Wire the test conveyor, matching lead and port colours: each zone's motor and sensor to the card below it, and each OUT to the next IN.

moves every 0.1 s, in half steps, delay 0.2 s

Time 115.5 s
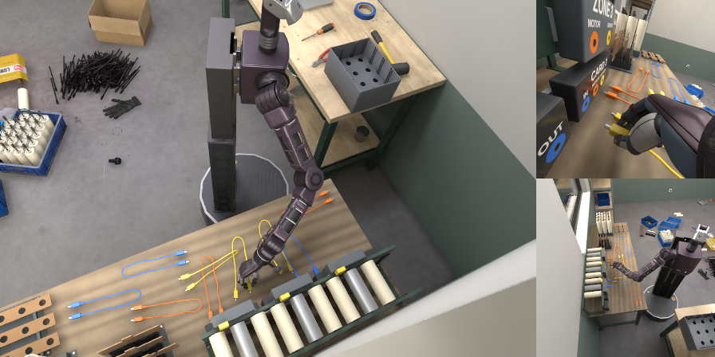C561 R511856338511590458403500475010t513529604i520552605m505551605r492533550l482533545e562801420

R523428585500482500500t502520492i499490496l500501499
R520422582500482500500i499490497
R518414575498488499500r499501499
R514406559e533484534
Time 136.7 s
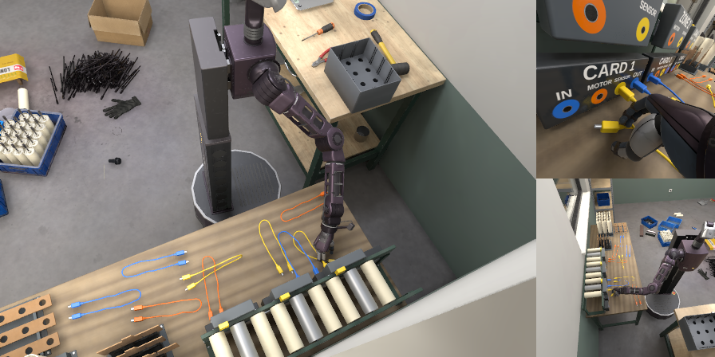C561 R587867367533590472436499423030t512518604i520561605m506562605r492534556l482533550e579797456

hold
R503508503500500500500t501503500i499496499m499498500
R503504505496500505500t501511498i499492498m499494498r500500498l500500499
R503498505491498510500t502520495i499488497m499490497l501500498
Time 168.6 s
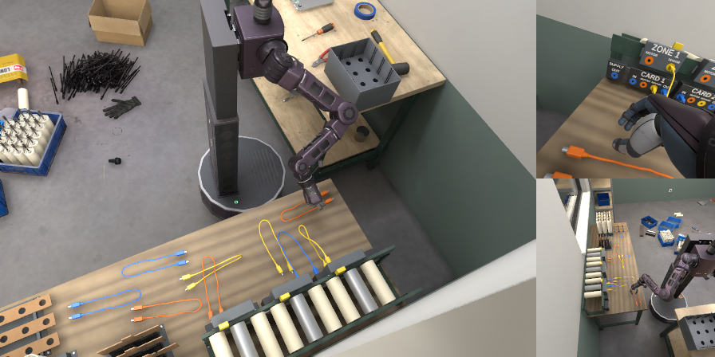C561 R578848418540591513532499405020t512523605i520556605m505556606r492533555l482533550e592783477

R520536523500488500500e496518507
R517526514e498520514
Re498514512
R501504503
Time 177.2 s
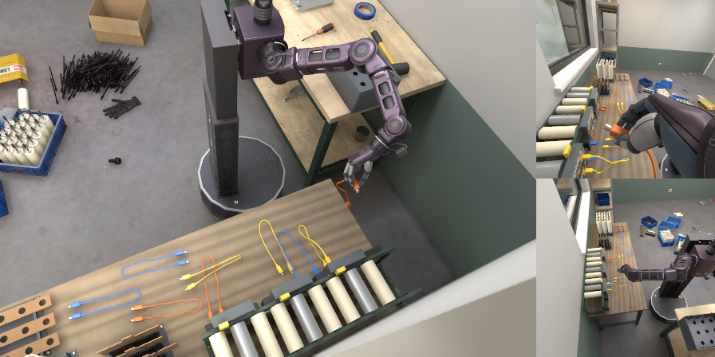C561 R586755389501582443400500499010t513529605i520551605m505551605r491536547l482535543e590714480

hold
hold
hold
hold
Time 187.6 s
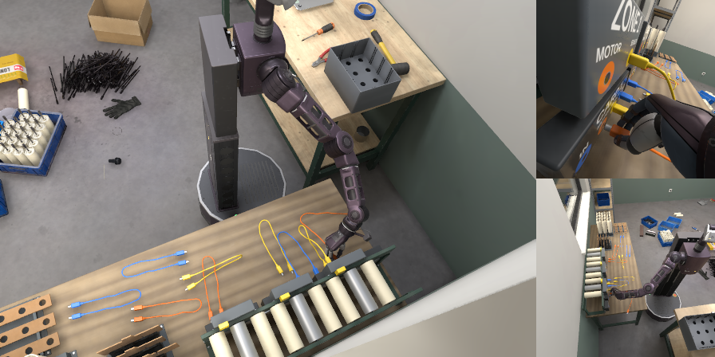C561 R591857362515592463408500461010t512528604i520551605m505551605r491536547l482535543e585791448

hold
R498498499
Rt502516494i499492497m499492496
Rt503518494i499491497m499491496
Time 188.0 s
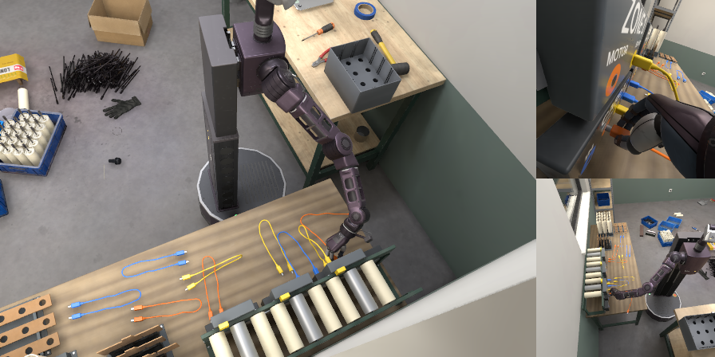C561 R592856361515592463408500461010t512528604i520551605m505551605r491536547l482535543e584791446

Rt503516494i499492497m500492496
R503498499t503520493i499491497m500491496
R506500496t504523491i498489496m500489495
R509500492t504526488i498487495m499488494
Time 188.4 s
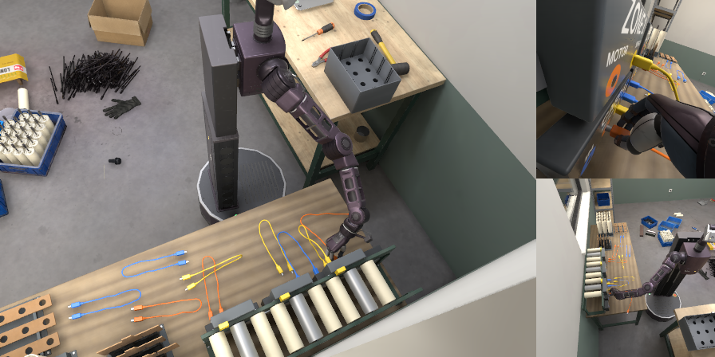C561 R592856361516592463408500461010t512528604i520551605m505551605r491536547l482535543e584791446

R509500490t504527488m499487494
R510500489
R511500487
R511500487
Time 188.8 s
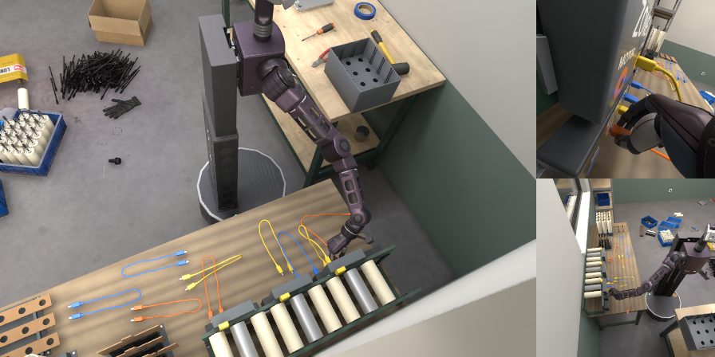C561 R593856359515592463408499461009t512529604i520551605m505551605r491536547l482535543e582791442

R511500491
Rt506527487m499487494
R509500492
hold
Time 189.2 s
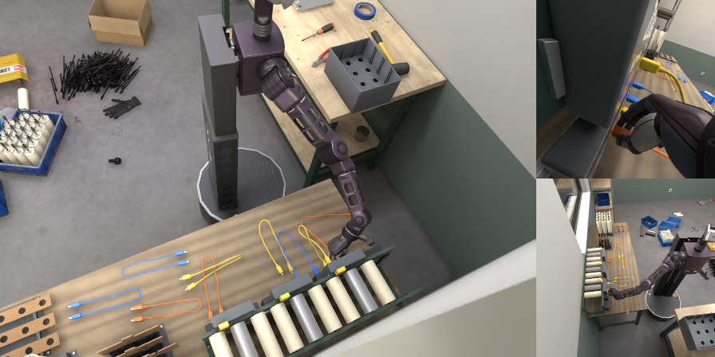C561 R593856358515592463408499462009t509530604i520551605m505552605r491536547l482535543e580790439

hold
hold
R506502500t504514495i499493497m501493497
R503502505t500499500i500499500m500499500
R503502505t500498500i500502500m500502500
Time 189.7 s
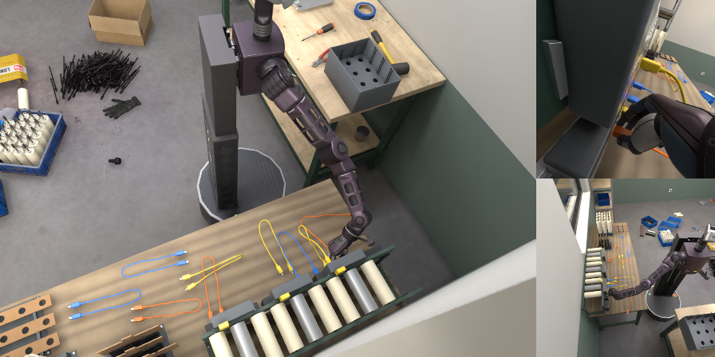C561 R594856358515592463408499462009t508530604i520551605m503552605r491536547l482535543e580790439

R503498505t500496500i500504500m499503500
R501486509t500496500i500504500m499504500
R498472514501498498500
R491460522501492498500
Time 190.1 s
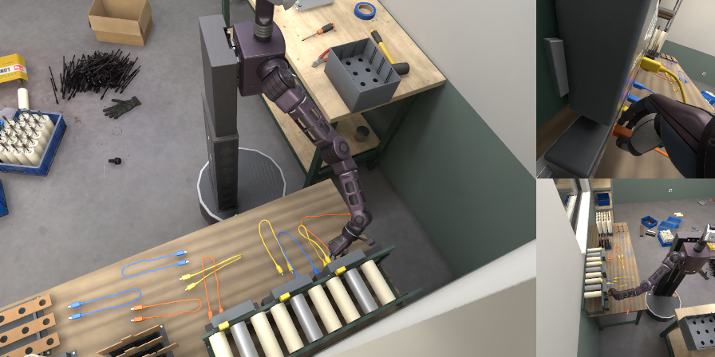C561 R594856358515592463408499461016t508527604i521555605m503556605r491536547l482535543e581791441

R486456531500484500500i500499500
R479454539500476500500t502498500m502498500r500498502l500498502
R475456544500470500500t503498501i499499500r500498505l500499504
R473458546498466499500m502498500r500498505
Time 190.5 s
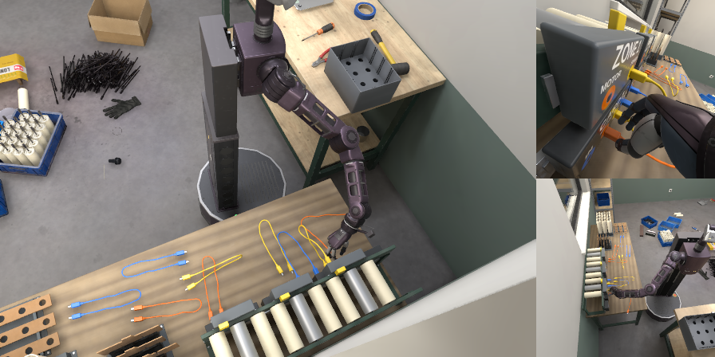C561 R593849363519592465411501454020t508525604i521556606m502558605r491536547l482535543e589787451

R473458546499464502500t502499501r500500503l500500502e537418529
R468460546499466504500t502499500m501500500r500500502l501499503e524446535
R469460544499466504500r500500502e507510557
R474462540499468502500e492556569
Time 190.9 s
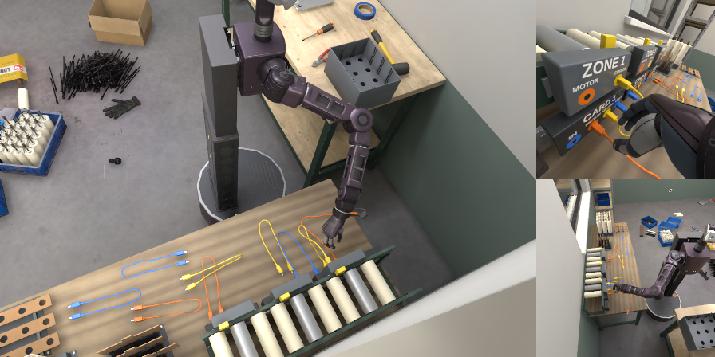C561 R588840372528591470425501434020t511523605i520556606m505556605r492534552l482533546e599772461

R483466534500472500500r500500502l500500502e481568557
R487474527500478500500e481556540
R489482520500482500500e483542526
R494490513r500500501e490524511
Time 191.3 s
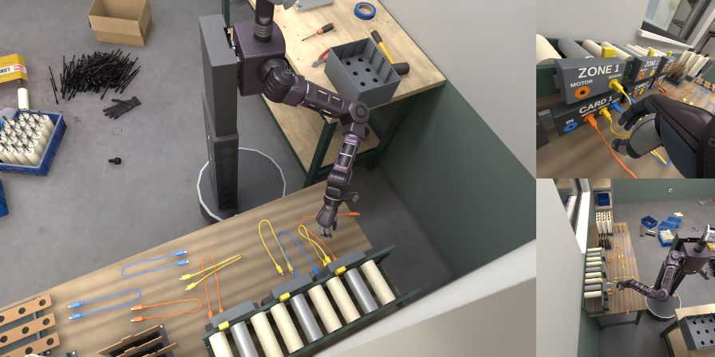C561 R583833380532592476440500420021t513522605i520556606m505556605r492534554l482532549e598778473

R496494505500496500500e496510505
R499498502
hold
hold
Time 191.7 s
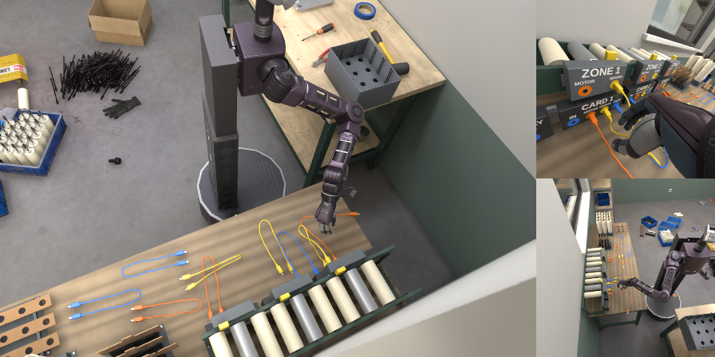C561 R583831383533592478445500416021t513522605i520556606m505556605r492534555l482533550e596784477

B498502500
B489508500
B478516501
B472521501
B475519501
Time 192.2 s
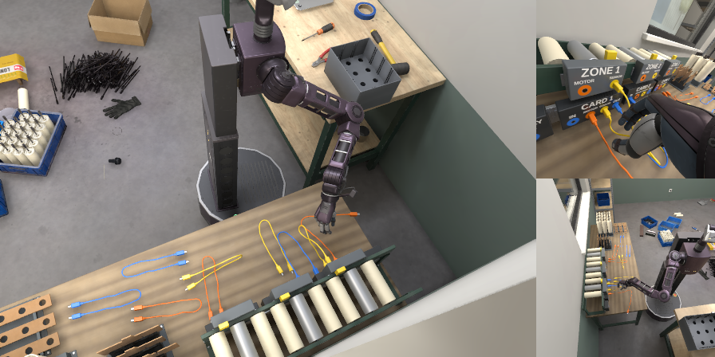C561 R582832383533592478445500417021t513522605i520556606m505556605r492534556l482533550e594784478

B486511500
R507504498500500500500
hold
hold
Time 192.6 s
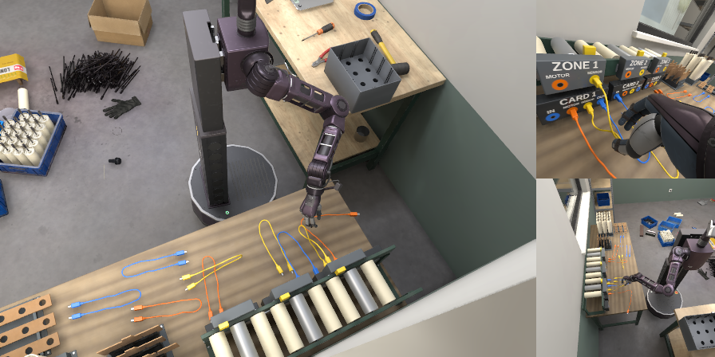C561 R569830388534591478445500416021t513522605i520556606m505556605r492534556l482533550e583784482

hold
hold
hold
hold
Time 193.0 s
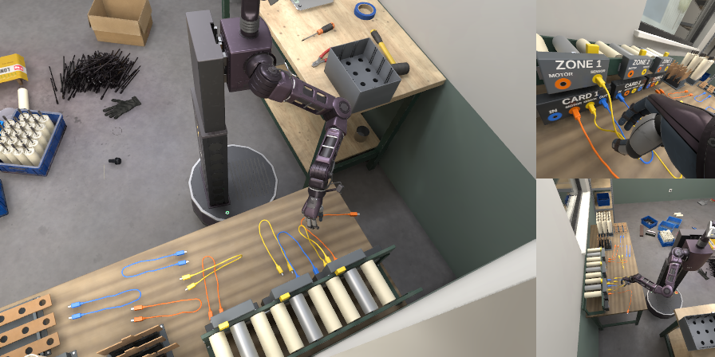C561 R571832387534592478445500416021t513522605i520556606m505556605r492534556l482533550e584784482

hold
hold
hold
R511504510500494500500e491518510
